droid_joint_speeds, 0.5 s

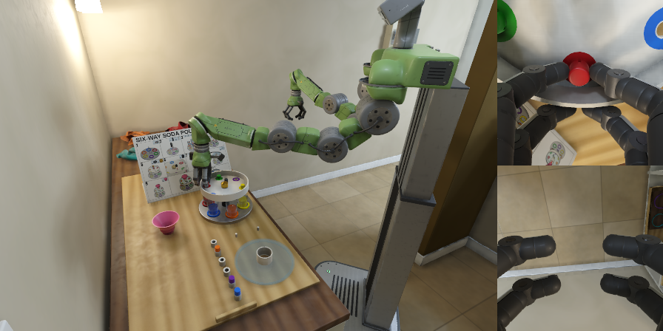R joints 34 14 82 17 118 150 43, 495 -480 193, 0 0 -100, 75 66 0, 34, tips 19 -25 130, 18 25 130, -18 24 130, -18 -25 130. L joints 9 46 37 17 41 -121 -41, 688 295 135, 5 2 -100, -29 96 1, 15, tips 19 15 145, 18 -17 146, -18 -11 145, -18 10 146. Torso joints 739. Base. Camera 139 1122 719, 34 -82 -46, -93 -38 -1

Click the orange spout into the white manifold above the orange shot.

[0.00, 0.00, 0.00, 0.00, 0.00, 0.00, 0.00, 0.73, 0.000, 0.000, 0.000, 0.000, 0.000, 0.000, 0.000, 0.000, 0.000, 0.000, 0.000, 0.000, 0.00, 0.05, 0.08, -0.06, 0.06, -0.10, 0.06, 0.81, 0.000, 0.007, 0.003, 0.000, -0.007, 0.004, 0.000, -0.018, 0.001, 0.000, 0.018, 0.002, 0.000, 0.000, 0.000, 0.000]
